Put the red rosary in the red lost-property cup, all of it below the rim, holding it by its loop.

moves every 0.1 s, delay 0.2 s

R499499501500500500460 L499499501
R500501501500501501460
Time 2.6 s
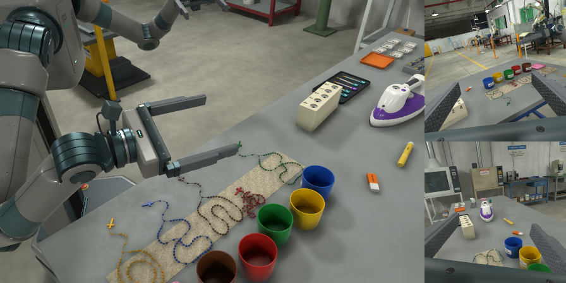C540 R501600380589507545543525413128e379652358 L494593530531507405405507469128e422650622

R502504501500503503473
R507512500499506507500
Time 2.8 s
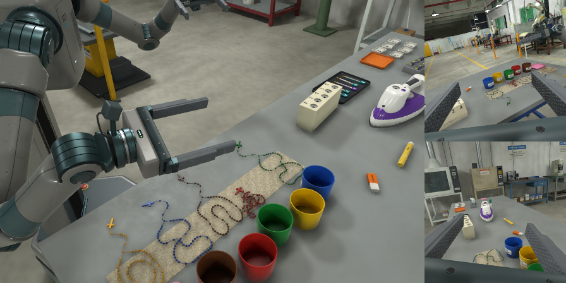C540 R501600380589507545543525413095e379652358 L494593530531507405405507469128e422650622

R513520499499511512500
R517528499499514516500
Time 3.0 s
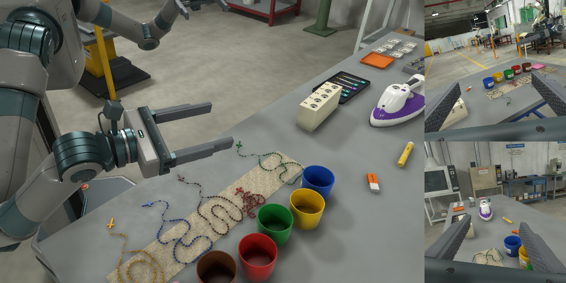C540 R502601380589509544540526412083e379652358 L494593530531507405405507469128e422650622

R518531499499516518500
R517533499499516519500
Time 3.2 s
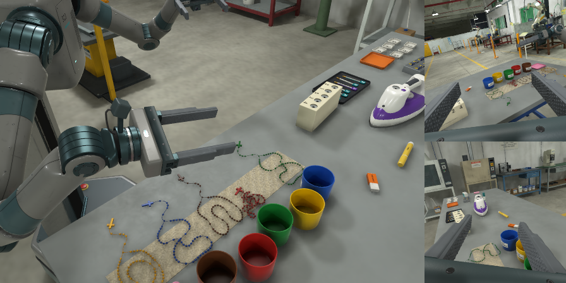C540 R504605380591516538533528410083e378650356 L494593530531507405405507469128e422650622

R516533498498516518500
R515533497498516518500
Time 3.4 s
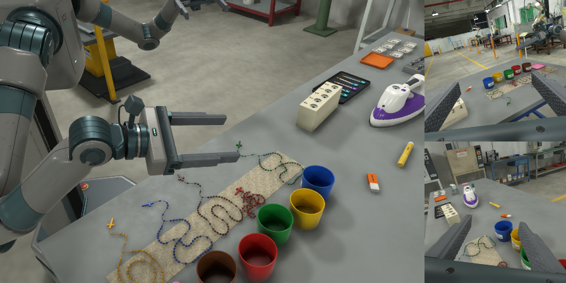C540 R508610380592526530521530407083e379646353 L494593530531507405405507469128e422650622

R514533498498516518500 L498499501
R513532498499516519500
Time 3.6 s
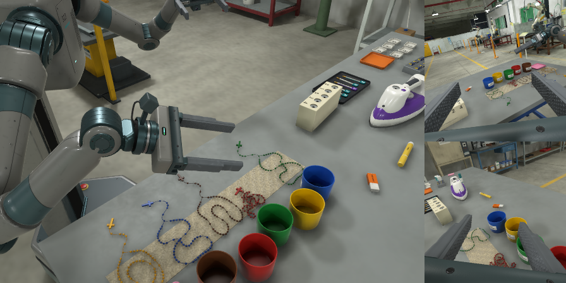C540 R510615380591533523512531406083e381643351 L494593530531507405405507469128e422650622

R512533498499516519500
R511533498499516519500
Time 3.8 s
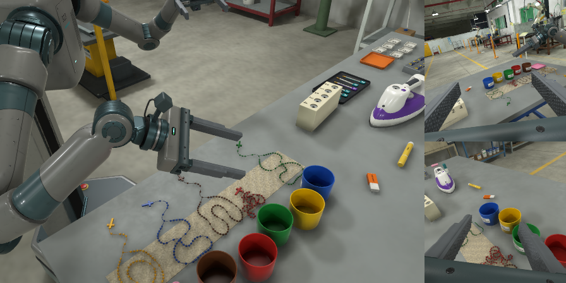C540 R513622379588545512498531405083e385639349 L494593530531507405405507469128e422650622

R510534498498516518500e537456485
R509532498498516518500
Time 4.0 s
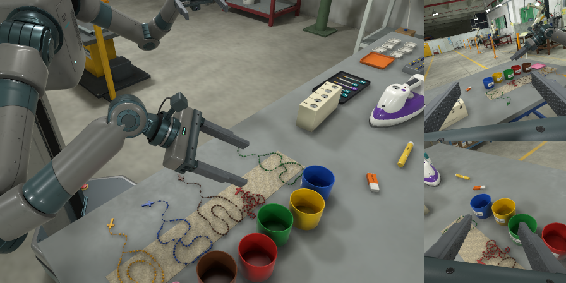C540 R516628379583555504485530406083e391634346 L494593530531507405405507469128e422650622

R508530498498515517500
R506528497499514516500
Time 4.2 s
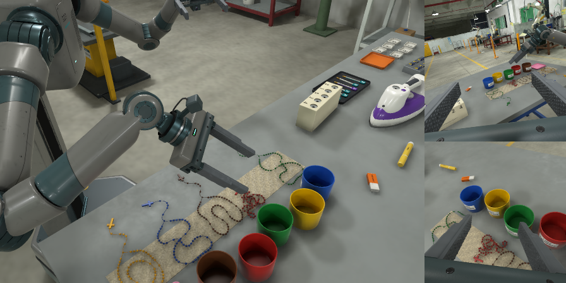C540 R518634378577564496474527407083e397628344 L494593530531507405405507469128e422650623

R504527497499513515500e539491507
R503527497499513515500e540512516
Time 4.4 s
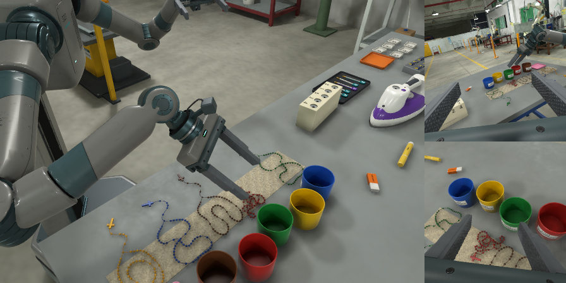C540 R519639378570571489463522410083e403620342 L494593530531507405405507469128e422650623

R503529499499513516500e544526524
R504531500499514517500e546528528
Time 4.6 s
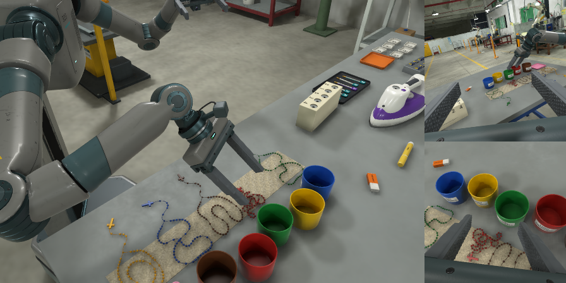C540 R520644377562576483454518413083e409616342 L494593530531507405405507469128e422650623

R503531501499514517500e543521526
R501528501499513515500e538511522
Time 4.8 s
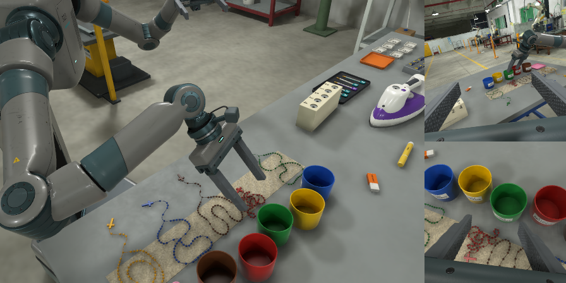C540 R521649376553582479446513417083e416619345 L494593530531507405405507469128e422650623

R498522501499511512500e528502515
R497515501499508508500e519498509
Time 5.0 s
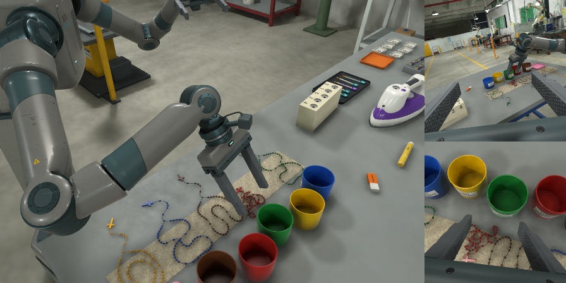C540 R522655376543587474438507422083e423624350 L494593530531507405405507469128e422650623

R497508501500504505500
hold
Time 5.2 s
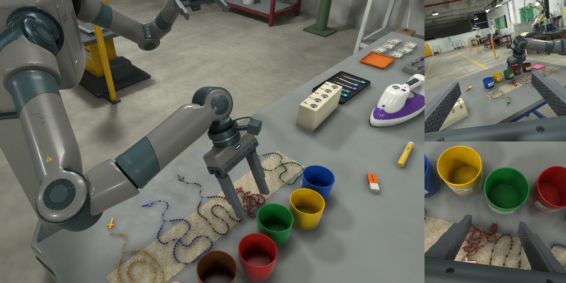C540 R522659377535589471433502426083e429624352 L494593530531507405405507469128e422650623

hold
R499499501500500500500
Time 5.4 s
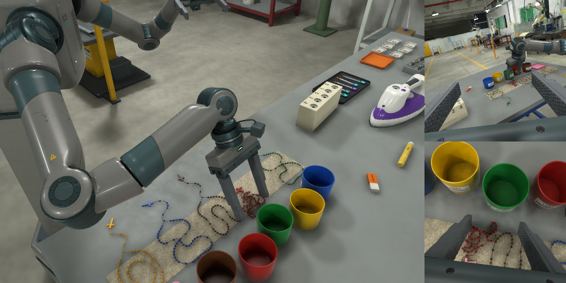C540 R521660377532590470431500427083e431624353 L494593530531507405405507469128e422650623

hold
hold
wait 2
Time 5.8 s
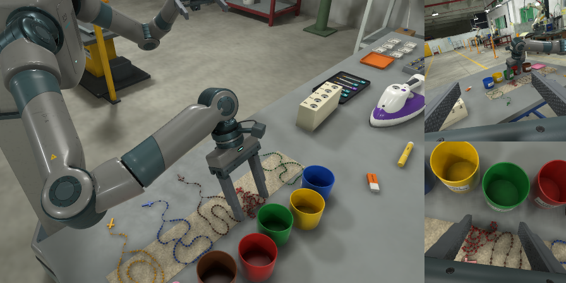C540 R521661377531590471431500427083e431624353 L494593530531507405405507469128e422650623

R498498500
R498497500
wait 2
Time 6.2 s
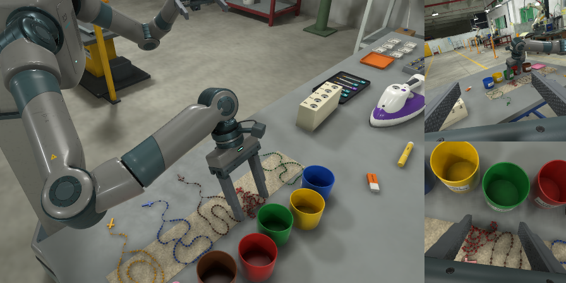C540 R521660377531590470431500427083e431624353 L494593530531507405405507469128e422650623

hold
R499499501500500500460
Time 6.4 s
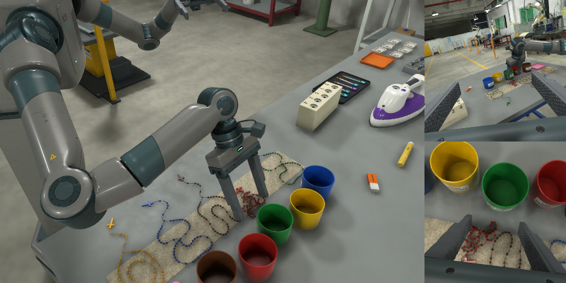C540 R521660377531590470431500427083e431623353 L494593530531507405405507469128e422650623

R500500501500500500460
R500503500500500500460
R501504500500500500484
